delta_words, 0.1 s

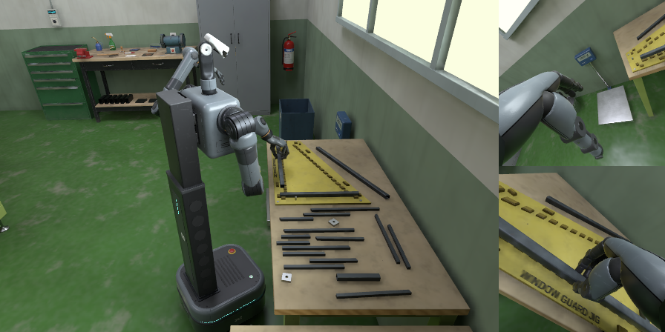R 127 837 1512, 2 100 0, 100 -2 -2, 14, tips 16 33 123, 25 63 124, 6 63 124, -13 42 57. L -235 564 1932, 5 100 2, -93 6 -36, 96, tips 17 13 122, 29 -106 123, 6 -107 125, -18 -107 121. Base. Camera 909, -2 51 86, 100 4 0

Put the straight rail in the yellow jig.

R left 2 down 1 tipaway 0 close 13t505534483i498480492m500482492r500499500 L right 1 B500500500
